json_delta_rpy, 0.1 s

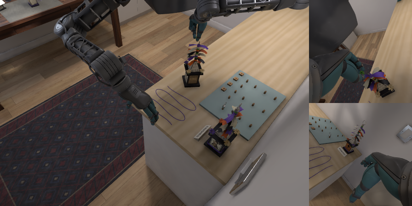R 412 -385 1016, 1 0 -100, 78 63 0, 96, tips 15 -12 123, 21 106 124, 4 106 125, -13 107 122. L 182 -2 1094, 2 1 -100, 93 -37 1, 7, tips 15 -35 125, 24 -58 126, 6 -56 125, -10 -41 64. Base. Camera 815 -533 1612, -55 28 -79, 43 90 1

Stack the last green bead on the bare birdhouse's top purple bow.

{"left": {"position": {"x": 3.2, "y": 4.4, "z": -2.5}, "grip": 0.04}}
